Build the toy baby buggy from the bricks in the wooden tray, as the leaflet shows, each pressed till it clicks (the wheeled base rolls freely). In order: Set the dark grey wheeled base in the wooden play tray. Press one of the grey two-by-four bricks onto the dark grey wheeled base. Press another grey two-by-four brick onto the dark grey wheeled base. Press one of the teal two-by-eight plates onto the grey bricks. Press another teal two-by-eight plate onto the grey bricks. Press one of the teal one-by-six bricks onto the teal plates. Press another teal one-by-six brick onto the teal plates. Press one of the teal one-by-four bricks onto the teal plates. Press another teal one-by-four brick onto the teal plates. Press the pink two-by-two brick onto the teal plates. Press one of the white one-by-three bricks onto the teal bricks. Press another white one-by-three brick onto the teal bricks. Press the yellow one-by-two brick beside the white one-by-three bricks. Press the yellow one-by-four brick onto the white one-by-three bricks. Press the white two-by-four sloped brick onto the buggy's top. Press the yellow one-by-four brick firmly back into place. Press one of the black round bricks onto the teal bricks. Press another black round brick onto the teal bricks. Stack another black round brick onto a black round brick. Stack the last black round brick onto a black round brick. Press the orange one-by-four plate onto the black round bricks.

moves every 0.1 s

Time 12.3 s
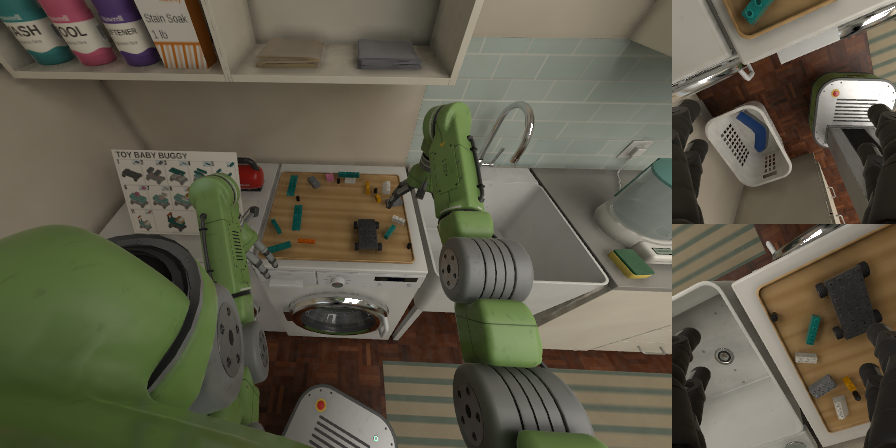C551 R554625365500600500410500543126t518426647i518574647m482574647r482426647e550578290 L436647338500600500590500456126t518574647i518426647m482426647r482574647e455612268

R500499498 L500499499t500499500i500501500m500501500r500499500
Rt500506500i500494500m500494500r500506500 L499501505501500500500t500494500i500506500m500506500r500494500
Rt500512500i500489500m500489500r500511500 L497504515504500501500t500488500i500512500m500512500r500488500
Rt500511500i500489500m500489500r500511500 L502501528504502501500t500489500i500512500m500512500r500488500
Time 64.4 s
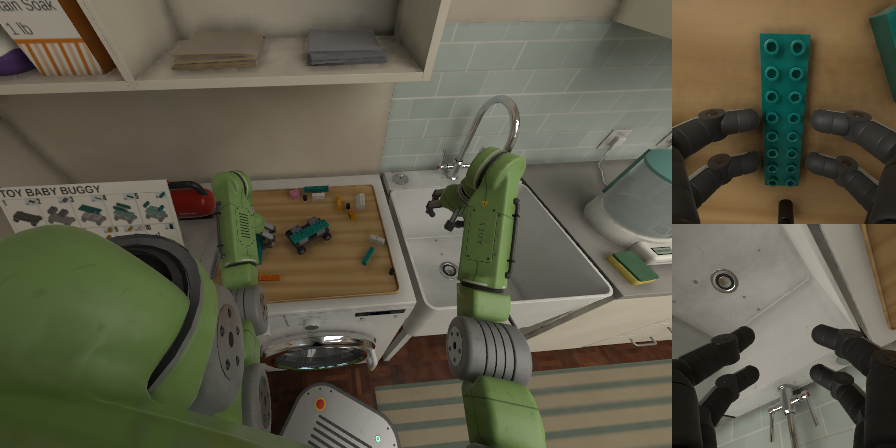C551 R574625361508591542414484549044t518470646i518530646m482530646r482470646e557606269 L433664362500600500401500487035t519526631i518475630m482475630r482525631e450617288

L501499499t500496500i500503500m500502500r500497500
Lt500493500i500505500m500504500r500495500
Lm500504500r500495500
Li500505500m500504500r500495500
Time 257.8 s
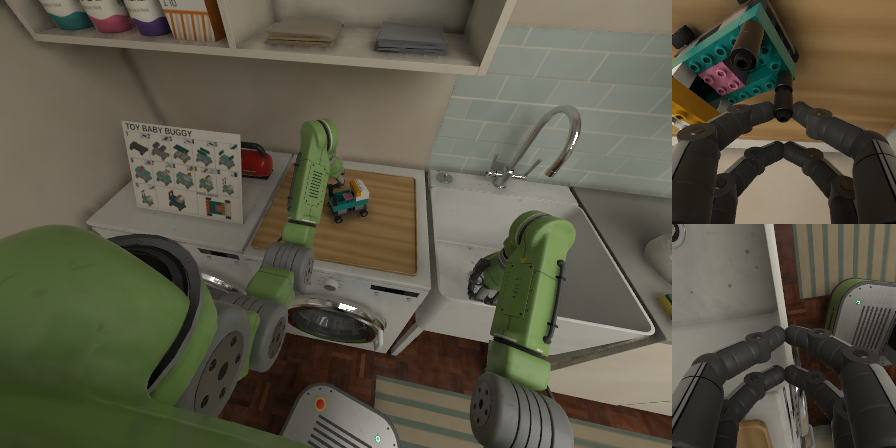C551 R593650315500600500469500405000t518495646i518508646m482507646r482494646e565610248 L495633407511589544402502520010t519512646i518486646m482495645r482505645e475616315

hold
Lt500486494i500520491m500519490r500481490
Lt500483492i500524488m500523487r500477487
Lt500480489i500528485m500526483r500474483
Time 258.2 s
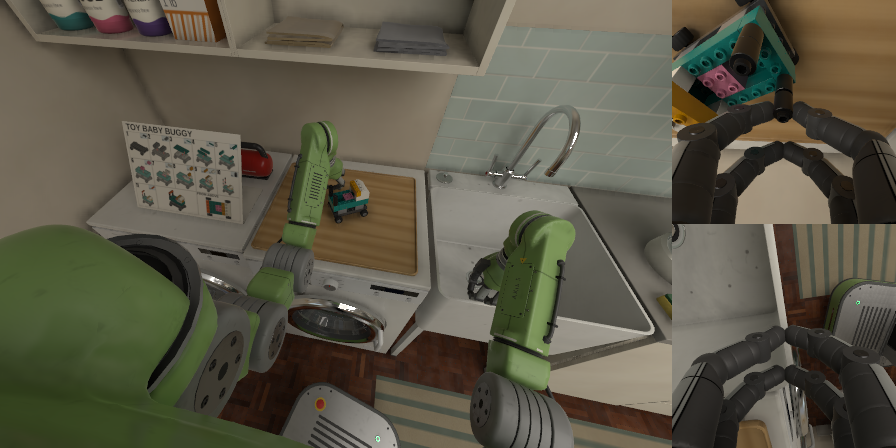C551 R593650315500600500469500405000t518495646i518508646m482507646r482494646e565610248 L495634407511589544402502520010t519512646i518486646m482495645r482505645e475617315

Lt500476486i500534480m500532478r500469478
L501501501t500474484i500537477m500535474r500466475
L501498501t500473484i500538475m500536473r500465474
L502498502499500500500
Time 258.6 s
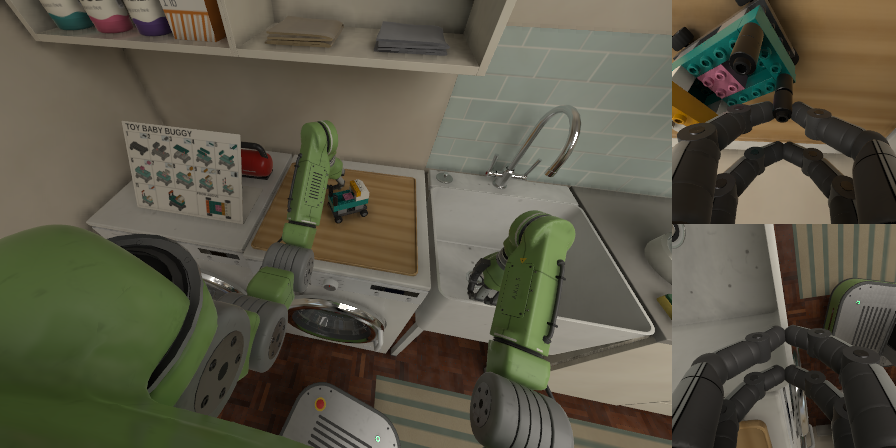C551 R593650315500600500469500405000t518495646i518508646m482507646r482494646e565610248 L495633407511589544402502520009t519511645i518486646m482495645r482505645e475616315

L502499502498500501500t500479488i500532482m500529480r500471481
L502504501t500485493i500524489m500521488r500479488
L502507500t500489495i500518492m500516491r500484492
Ri500496498
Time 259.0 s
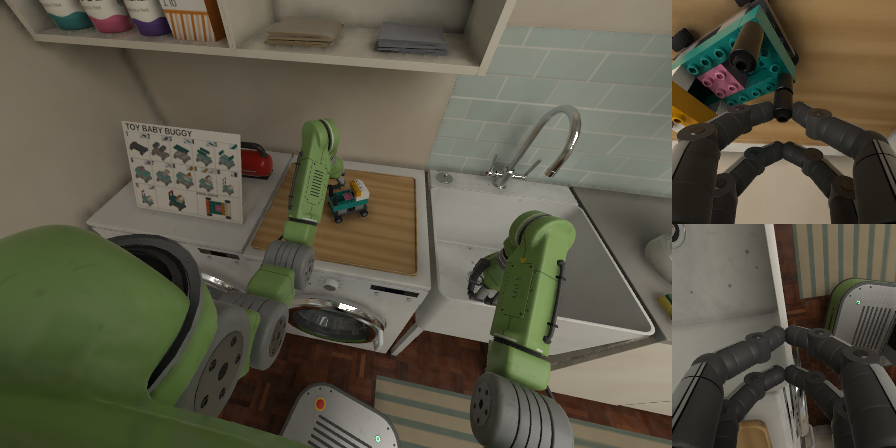C551 R593650315500600500469500405000t518495646i518508646m482507646r482494646e565610248 L495634407510590543402501520010t519511646i518486646m482495645r482505645e475615315

L501504501t499486494i500521491m500519490r500482490
Lt500483492i500525488m500523487r500478487
Lt500480490i500528485m500527483r500474484
Lt500476487i500534480m500532478r500469479
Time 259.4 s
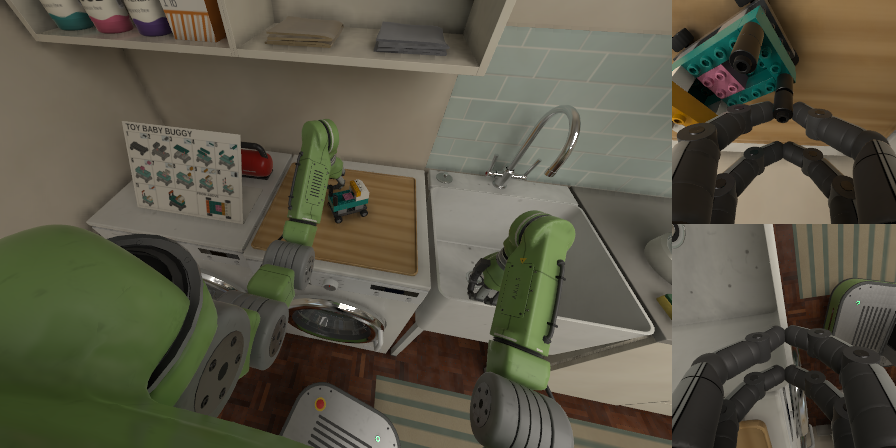C551 R593650315500600500469500405000t518495646i518508646m482507646r482494646e565610248 L495634407510590543402502520009t519511646i518486646m482495645r482505645e475615316

L502501501t500474485i500537477m500535475r500466475
L502498501t500473484i500538476m500536473r500465474
L501498501t500475486i500535479m500533477r500467477
Lt500482491i500528486m500526485r500475485
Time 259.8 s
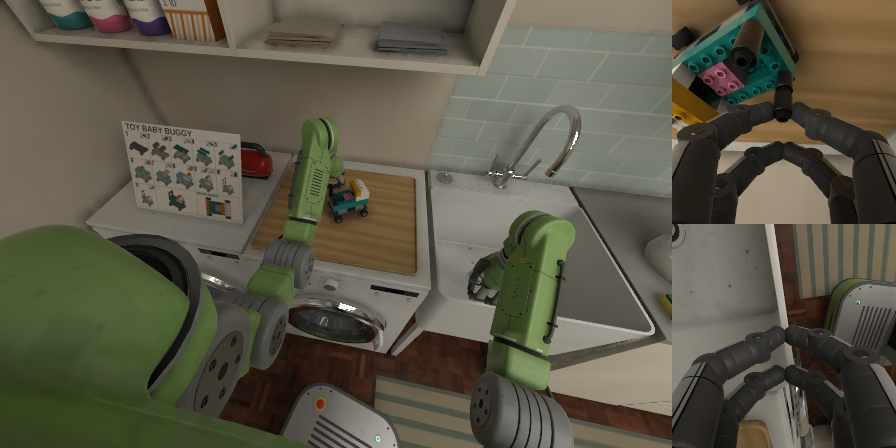C551 R593650315500600500469500405000t518495646i518508646m482507646r482494646e565610248 L495633407510590542402502520009t519511645i518486645m482495645r482505645e475615316

L501503500t500488495i500519492m500517491r500483492
L502506500i500518492r500484492
L502506501m500517491
hold
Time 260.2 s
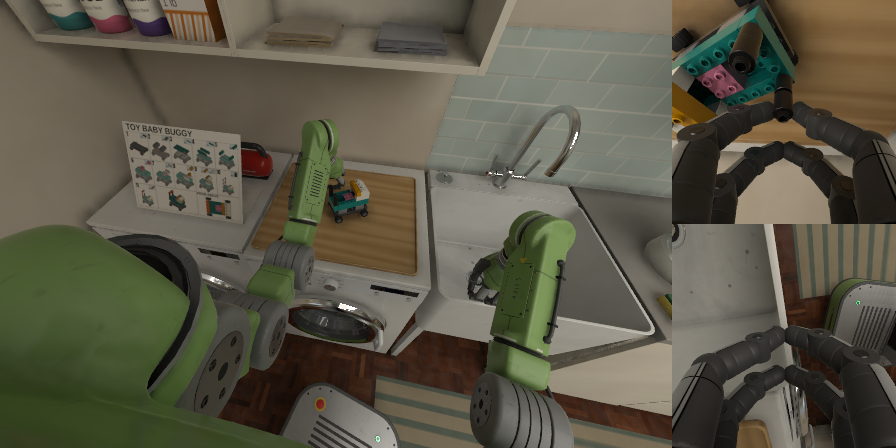C551 R593650315500600500469500405000t518495646i518508646m482507646r482494646e565610248 L495634407510590543402502520010t519512646i518486646m482495645r482505645e475616316

Lt500484492i500523489m500521488r500479488
Lt500481491i500526487m500525485r500475485
Ri500497499 L501503501t500477488i500532482m500530480r500470480
L501501501t500475486i500535479m500533477r500467477
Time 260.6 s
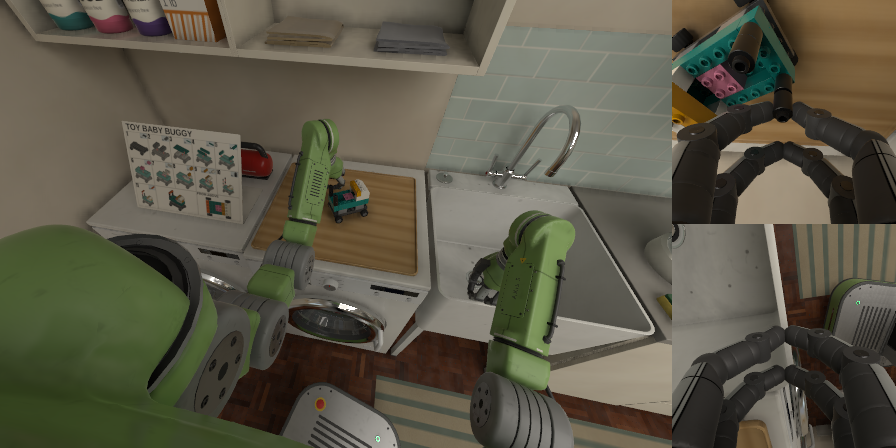C551 R593650315500600500469500405000t518495646i518508646m482507646r482494646e565610248 L495634407510590542402502520009t519511646i518486646m482495645r482505645e475615316

L501498501t500473483i500539475m500536473r500464473
L502498501t500475486i500536479m500533477r500467477
L502499501499500500500t500482491i500528486m500526484r500475485
L502504501t500488495i500519492m500517491r500483491
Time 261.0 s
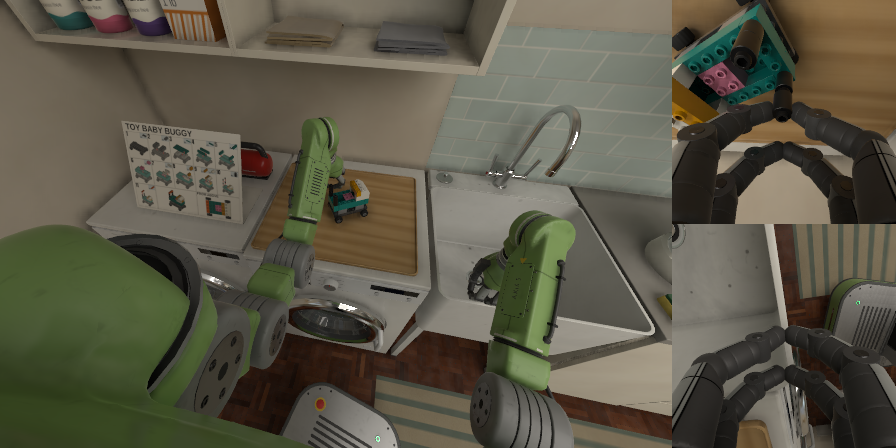C551 R593650315500600500469500405000t518495646i518508646m482507646r482494646e565610248 L495633407510590542402502520009t519511646i518486646m482495645r482505645e475615316

L502506501t500489495r500484492
L502506501500500501500
Lt500487494
Lt500486494i500520491m500519490r500481490
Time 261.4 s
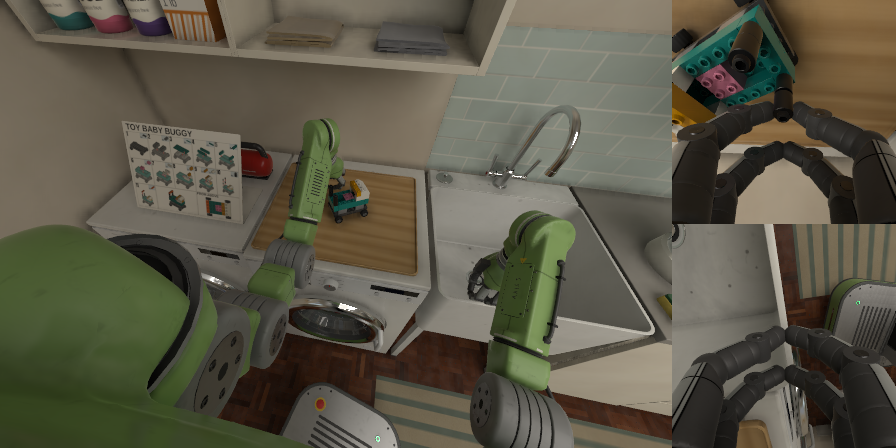C551 R593650315500600500469500405000t518495646i518508646m482507646r482494646e565610248 L495634407509590542402501520010t519512646i518486646m482495645r482505645e475615316

Lt500483492i500524488m500523487r500477487
Lt500479489i500530484m500528482r500472482
L501505500t500476486i500534480m500532478r500469478
L501507500t500474484i500537477m500535475r500466475
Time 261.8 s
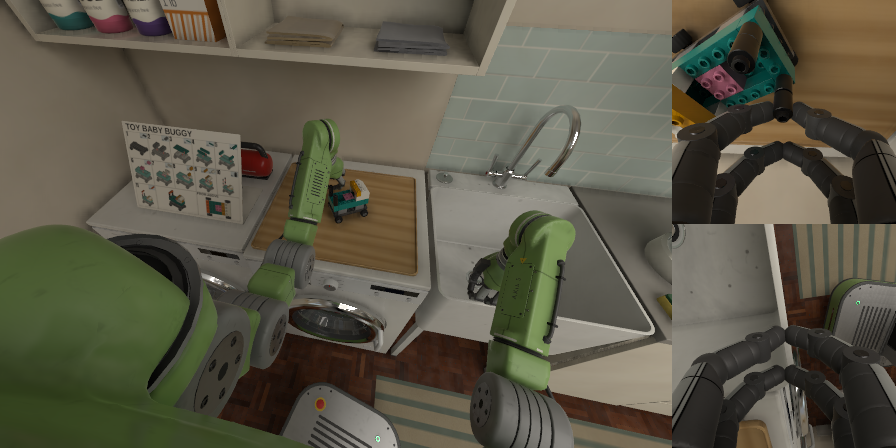C551 R593650315500600500469500405000t518495646i518508646m482507646r482494646e565610248 L495635407509590542402501520009t519511646i518486646m482495645r482504645e475615316

Lt500473484i500538476m500536473r500465474
hold
hold
hold
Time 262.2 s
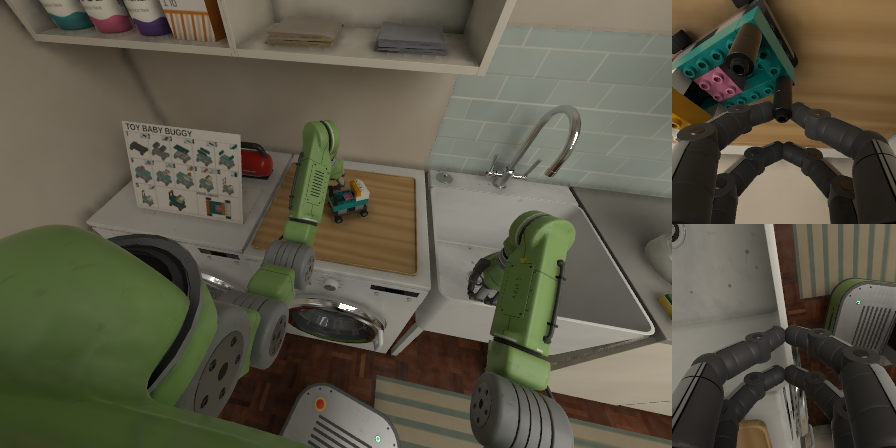C551 R593650315500600500469500405000t518495646i518508646m482507646r482494646e565610248 L495635407509590542402501520009t518510645i518486645m482495645r482504645e475615316

L502502501
L502501501t500480489i500531483m500529481r500472482
Lt500493497i500511496m500511495r500490495
Ri500496499 L502501500t500501500i500500501m500499500r500501500
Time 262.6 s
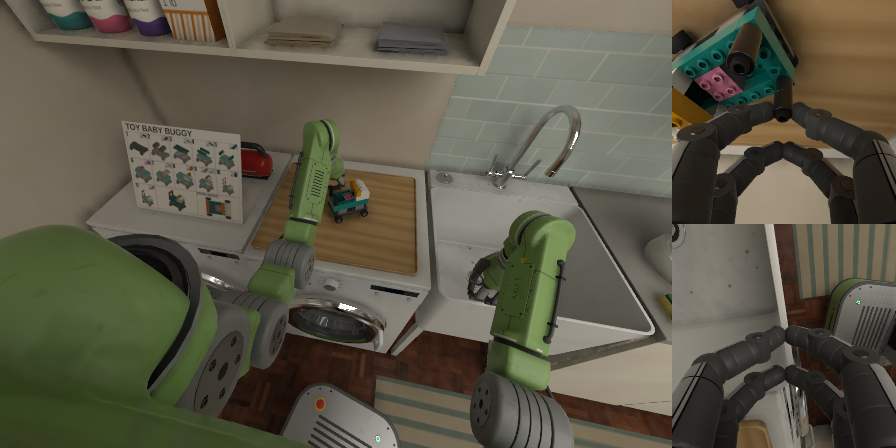C551 R593650315500600500469500405000t518495646i518508646m482507646r482494646e565610248 L495635407509590542402501520010t518512646i518486646m482495645r482505645e475615316

Lt500501500i500499500
Lt500501500i500498500m500499500r500501500
Ri500496498 Lt500501499i500498499m500499499r500501499
Lt500505500i500495500m500493500r500507500
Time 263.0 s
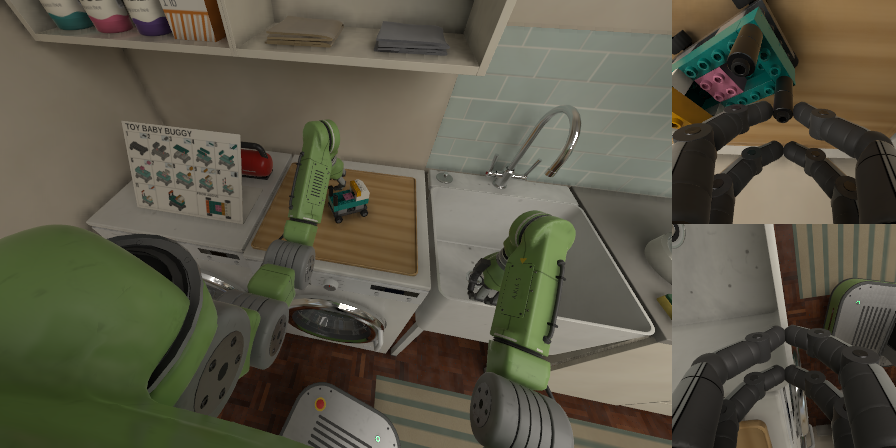C551 R593650315500600500469500405000t518495646i518508646m482507646r482494646e565610248 L495635407509590542402501520015t518514646i518483646m482492645r482508645e475615316

Lt500508500i500493500m500488500r500511500
Li500495501m500489501r500511501
Lt500502500i500499500
L501499501t500500501r500504501
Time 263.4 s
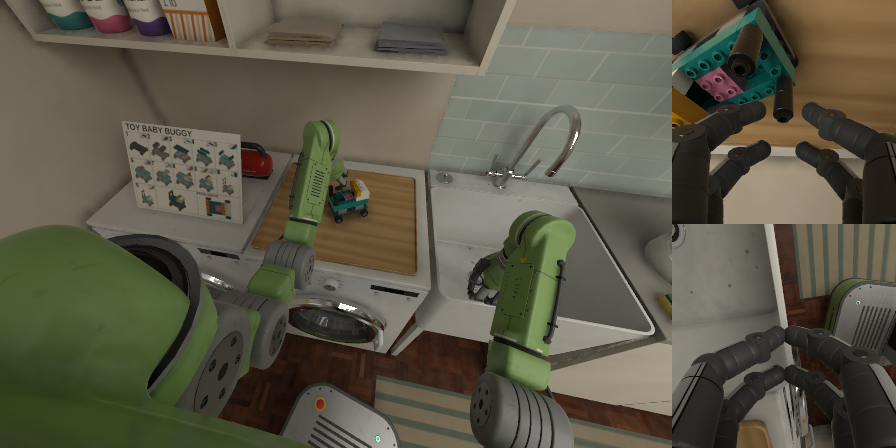C551 R593650315500600500469500405000t518495646i518508646m482507646r482494646e565610248 L495635407509590542402501520027t518521646i518478646m482481646r482519646e475615316

L501490501i500502500m500498501
L501480501
L502475501
L502477500
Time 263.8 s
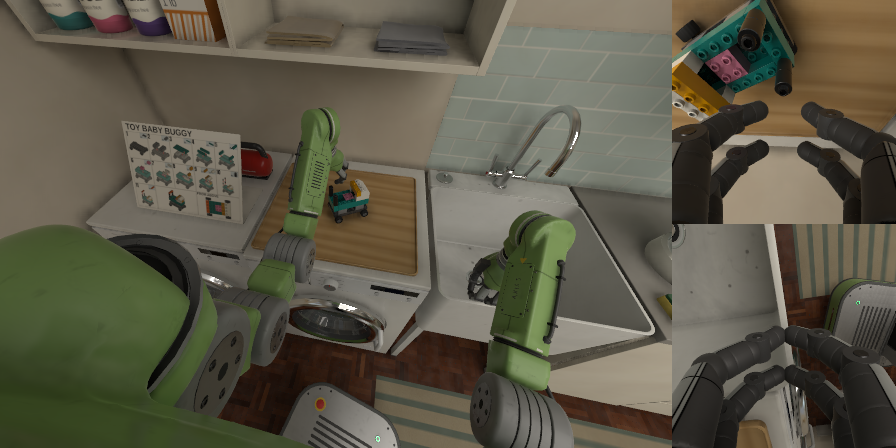C551 R593650315500600500469500405000t518495646i518508646m482507646r482494646e565610248 L495626407509590542402501520025t518521647i518480646m482480647r482520646e476612318

Ri500497499 L502485500
hold
hold
hold
Lt500502501i500497501m500497501r500503501
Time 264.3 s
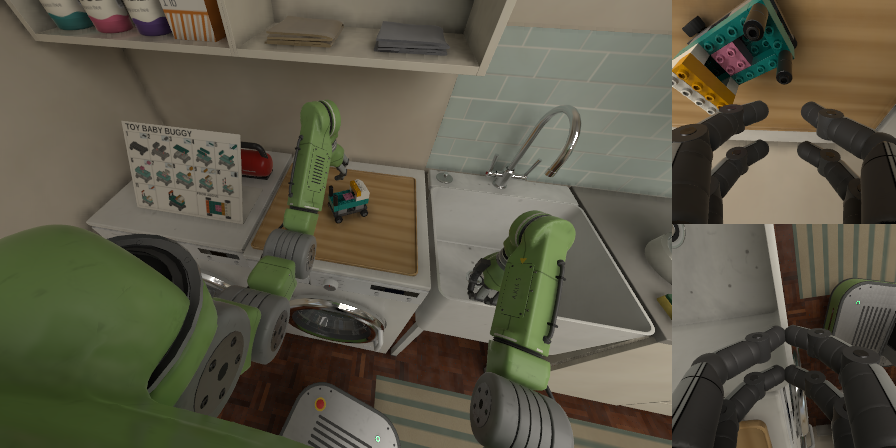C551 R593650315500600500469500405000t518495646i518508646m482507646r482494646e565610248 L495623407509590542402501520025t518521647i518480646m482480647r482520646e476610319

Lt500515504i500484504m500485504r500516504
Lt500533504i500465504m500466503r500535504
Lt500542500i500455500m500455499r500546500
Lt500535497i500462496m500461496r500539496
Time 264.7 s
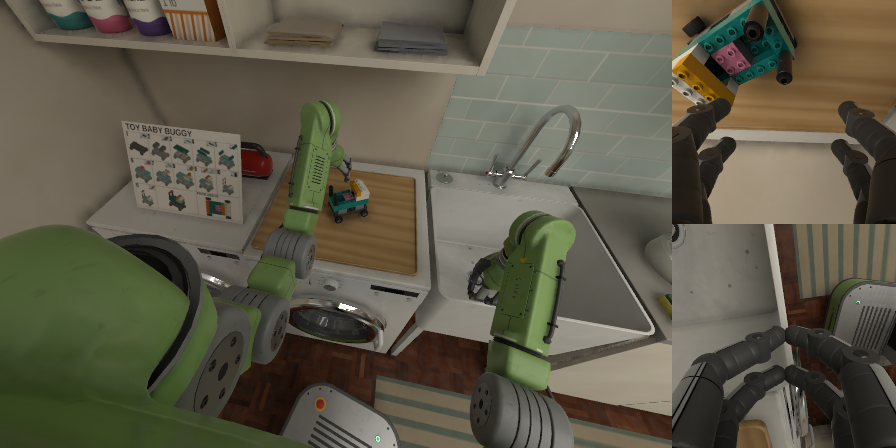C551 R593650315500600500469500405000t518495646i518508646m482507646r482494646e565610248 L495623407509590542402501520101t518559650i518441651m482442650r482559651e476610319

Lt500521496
Lt500512497
hold
hold
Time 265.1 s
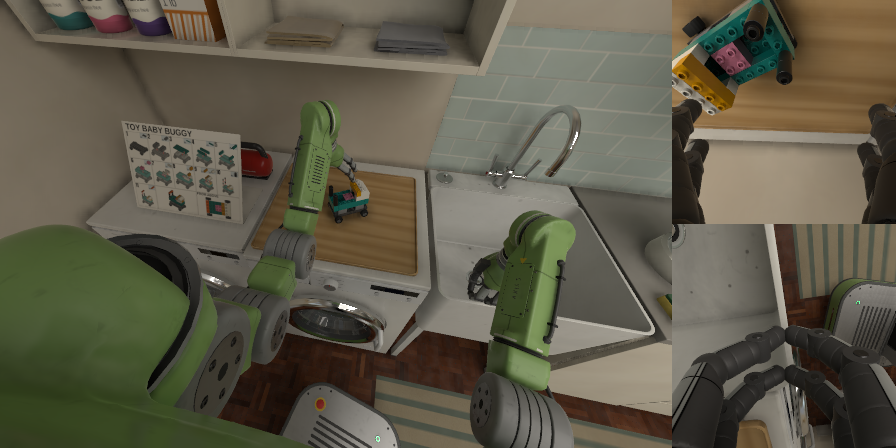C551 R593650315500600500469500405000t518495646i518508646m482507646r482494646e565610248 L495623407509590542402501520126t518575647i518427647m482426647r482574647e476610319

Lt500499500i500499500
L500496499t500492500i500505500m500505500r500495500
L497485495t500487500i500511500m500511500r500489500
L492484489497492497500t500489500i500511500m500511500r500488500
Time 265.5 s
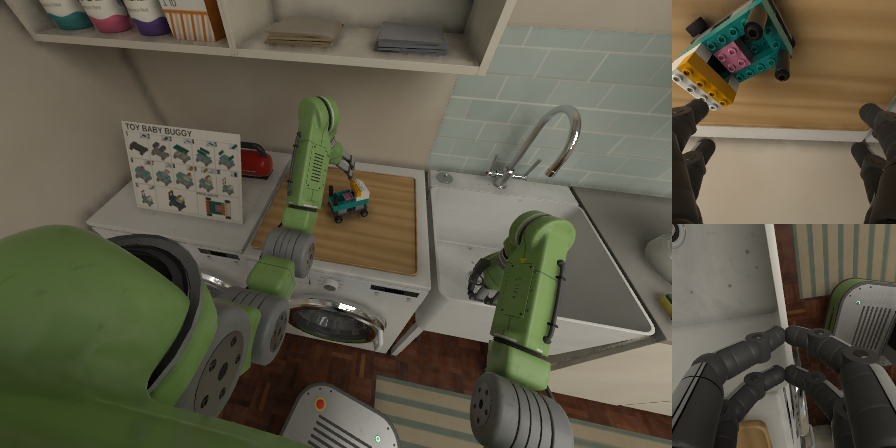C551 R593650315500600500469500405000t518495646i518508646m482507646r482494646e565610248 L494619405509590542402502519115t518565647i518435647m482435647r482566647e476609319

L488494483491477492500t500491499i500511499m500510499r500489499
L483508477486464489500t500494500i500511500m500510500r500489500
L479518472484458488500t500495500i500511500m500511500r500489500
L477525468484456490500t500495500i500512500m500511500r500488500
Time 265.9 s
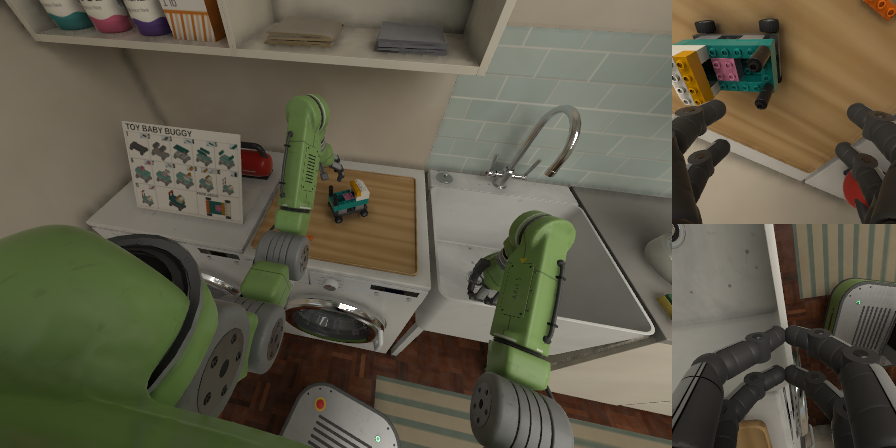C551 R593650315500600500469500405000t518495646i518508646m482507646r482494646e565610248 L485623394506596528407516467093t518557647i518448647m482447647r482552647e473608317

L475530466484455492500t500493500i500511498m500511500r500488498
L475533464484454494500t500492500i500512493m500511495r500488493
L474536464484454496500t500492500i500513487m500511490r500488487
L477538467486458499500t500492498i500512486m500512485r500488486
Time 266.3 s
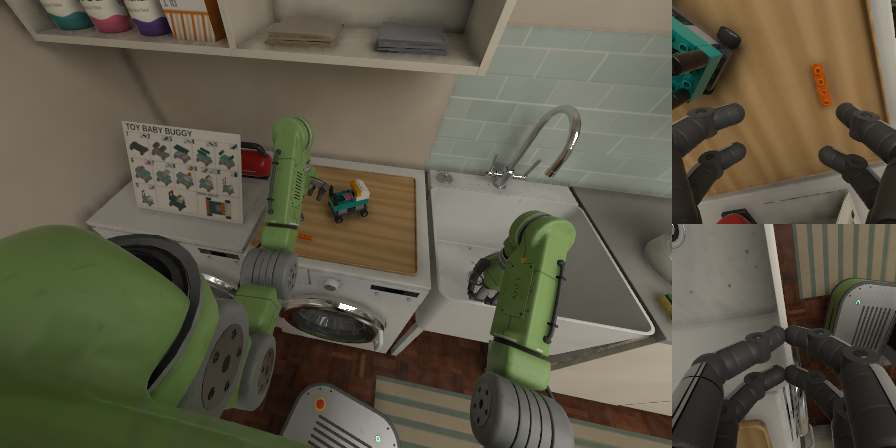C551 R593650315500600500469500405000t518495646i518508646m482507646r482494646e565610248 L474637379502600509448509415067t518547647i518465637m482462640r482535637e468609307

L481540474488464500500t500491494i500510491m500511488r500490491
L487539482492475501500t500491491i500510496m500510493r500490496
L494537492496488501500t500490488i500510499m500510498r500491499
L500527498t500489489m500511499r500494499
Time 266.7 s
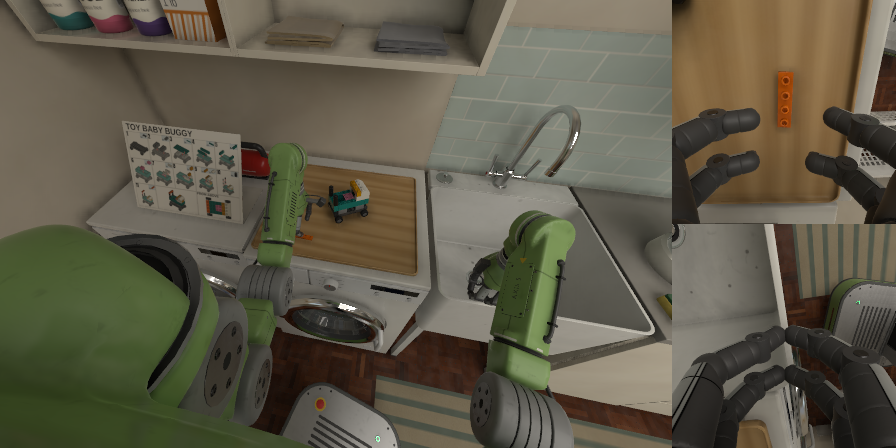C551 R593650315500600500469500405000t518495646i518508646m482507646r482494646e565610248 L469652372500600500476500403042t518534635i518477631m482475631r482524631e465616301

L502513500t500491493i500506500m500505500r500495500
Lt500492497i500505500m500505500r500495500e496481493
L501501500t500493499m500503500
Lt500494500r500497500
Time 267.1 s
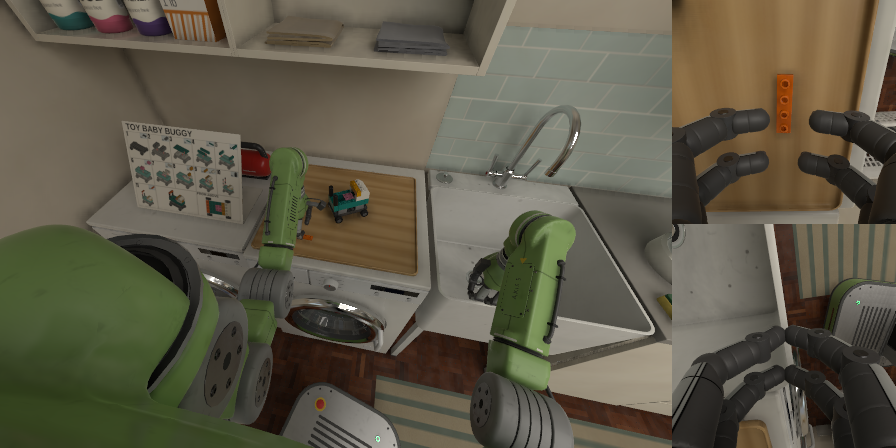C551 R593650315500600500469500405000t518495646i518508646m482507646r482494646e565610248 L469653372500600500476500403026t518524630i518482631m482481631r482519631e465618301

Lt500495500e496479494
Lt500496500e496479494
L502506501t500500499i500501499m500502499r500498499
L501513501t500498499i500505498m500506498r500494498
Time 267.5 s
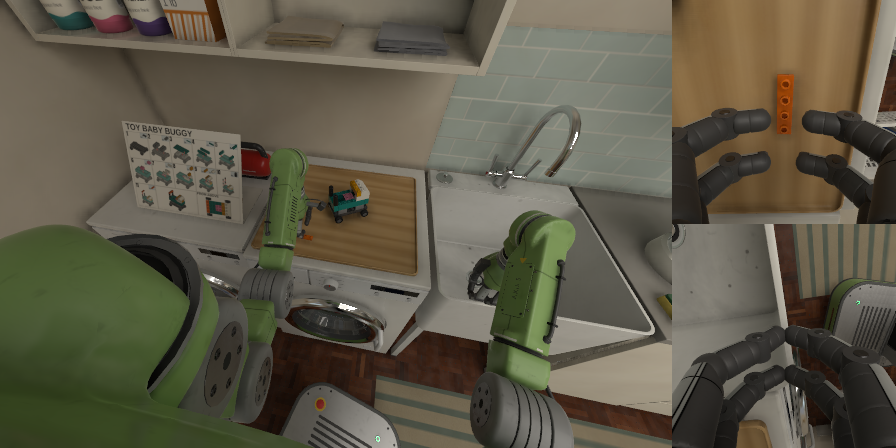C551 R593650315500600500469500405000t518495646i518508646m482507646r482494646e565610248 L469655372500600500476500403021t518520630i518483630m482483630r482517630e465619301

L501520500t500499500i500501500m500501500r500499500e496509497
L501523500t500496500i500503499m500503499r500497499e496507495
L501520500t500499501i500497501m500497501r500503501e496505495
L501515501500500500500
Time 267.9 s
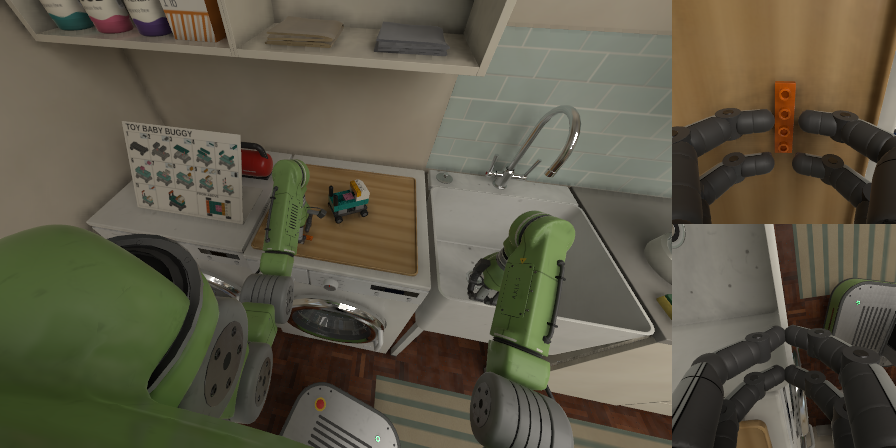C551 R593650315500600500469500405000t518495646i518508646m482507646r482494646e565610248 L469663372500600500475500403017t518517630i518485630m482485630r482515630e465622299

L501508501
L501504501
hold
hold
Lt500494500i500505500m500505500r500495500
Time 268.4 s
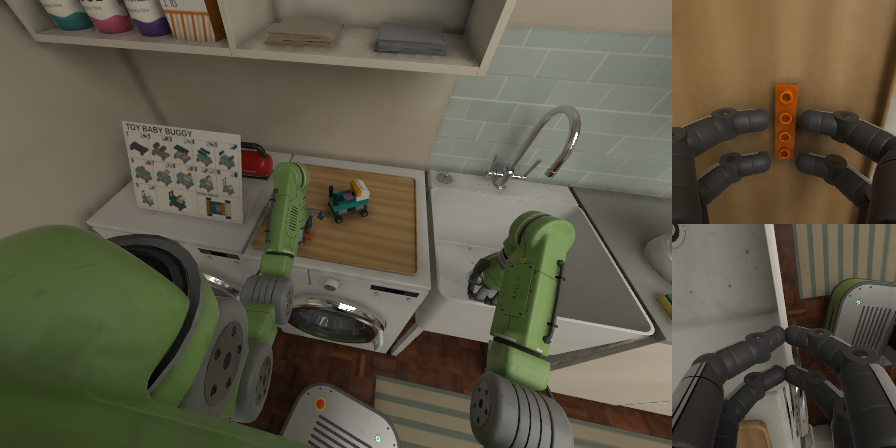C551 R593650315500600500469500405000t518495646i518508646m482507646r482494646e565610248 L469664372500600500475500403019t518518631i518483631m482483630r482517630e465623299

hold
Lt500495500i500505500r500495500
Lt500497500i500505500m500505500r500495500
Lt500497500i500505500m500505500r500495500
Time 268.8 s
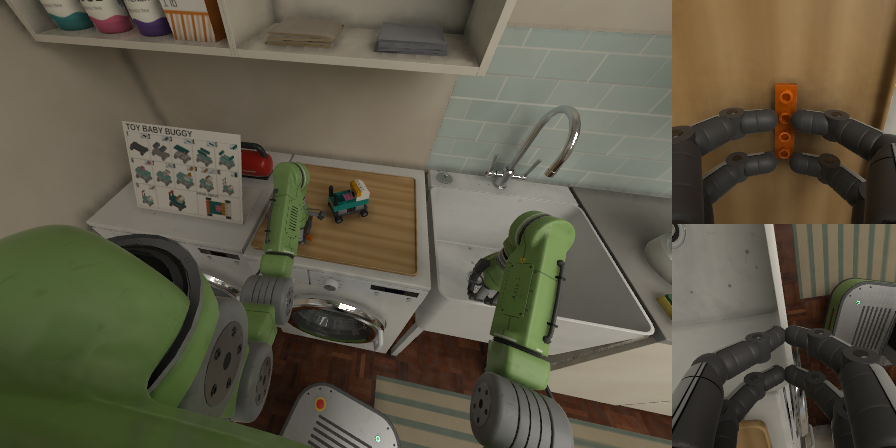C551 R593650315500600500469500405000t518495646i518508646m482507646r482494646e565610248 L469664372500600500475500403008t518512631i518488631m482488630r482512631e465623299

Lt500497500i500505500r500495500
Lt500496500i500505500m500502500r500498500
Lt500499498i500503498m500503498r500497498
Lt500497496i500507495m500507495r500492495
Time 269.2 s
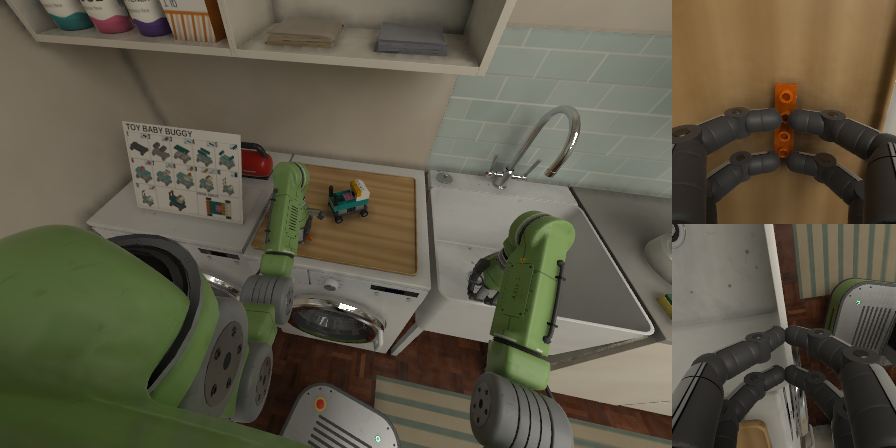C551 R593650315500600500469500405000t518495646i518508646m482507646r482494646e565610248 L469664372500600500475500403004t518510632i518490632m482490631r482510632e465623299

Lt500494495i500511492m500511493r500488492
Lt500493495m500512493
Li500511493
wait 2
L502487500
